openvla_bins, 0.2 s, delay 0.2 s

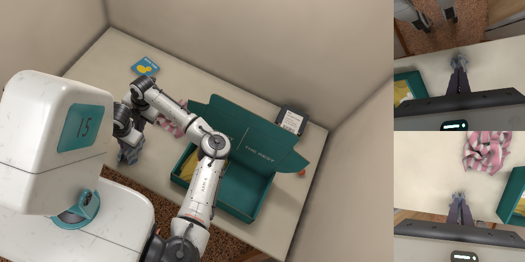R -220 -13 1178, -20 48 86, 86 50 -8, 9. L -265 57 1135, -14 39 91, -86 -51 8, 3. Base. Camera 1179, 11 -47 -88

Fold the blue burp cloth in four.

140 142 137 132 123 131 9 139 142 137 131 124 131 3 128 128 128
